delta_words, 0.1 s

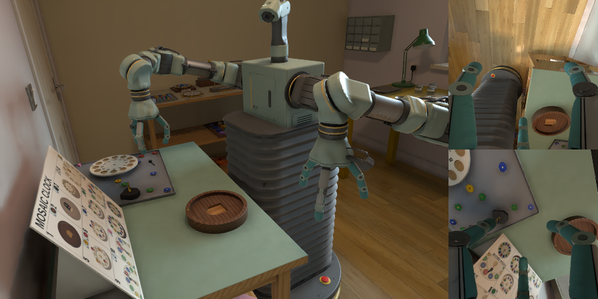R -272 371 967, 0 100 0, 80 0 -60, 93, tips 0 -59 147, 45 26 147, -45 26 147. L 217 400 635, 0 100 0, -50 0 -87, 142, tips 0 82 147, 71 -41 147, -71 -41 147. Base. Camera 1368, -2 39 92, 100 6 0

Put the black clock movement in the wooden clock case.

R left 61 down 52 near 6 ccw 15 close 15t500508500i494496500m506496500 L right 0 B500500500
